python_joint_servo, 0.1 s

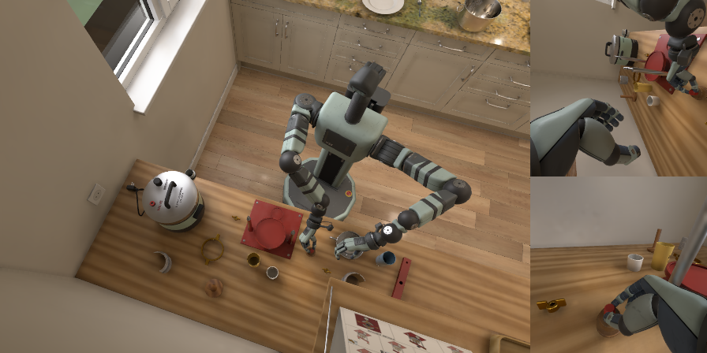R joints 100 -14 55 83 51 41 53, 549 137 38, 35 59 -73, 86 -51 0, 5, tips 13 26 104, 13 49 105, 6 37 57, -8 34 51. L joints 151 60 41 108 31 -17 -108, 547 250 285, 53 6 -85, -36 92 -16, 44, tips 13 -10 104, 18 -67 105, 3 -67 105, -10 -68 102. Torso joints 746. Base. Camera 863 92 1527, -32 -21 -93, -54 84 0
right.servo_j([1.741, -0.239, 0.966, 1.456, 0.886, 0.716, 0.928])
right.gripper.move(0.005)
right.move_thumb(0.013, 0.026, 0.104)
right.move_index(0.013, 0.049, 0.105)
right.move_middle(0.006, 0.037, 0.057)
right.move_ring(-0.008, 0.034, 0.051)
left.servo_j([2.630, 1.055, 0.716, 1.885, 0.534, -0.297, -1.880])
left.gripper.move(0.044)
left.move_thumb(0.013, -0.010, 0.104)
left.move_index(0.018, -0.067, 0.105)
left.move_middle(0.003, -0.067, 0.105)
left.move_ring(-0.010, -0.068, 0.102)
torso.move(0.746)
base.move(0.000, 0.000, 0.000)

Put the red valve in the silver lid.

right.servo_j([1.743, -0.240, 0.969, 1.457, 0.888, 0.715, 0.928])
right.gripper.move(0.000)
right.move_thumb(0.016, 0.052, 0.093)
right.move_index(0.019, 0.026, 0.093)
right.move_middle(0.005, 0.037, 0.055)
right.move_ring(-0.008, 0.034, 0.049)
left.move_thumb(0.013, -0.011, 0.104)
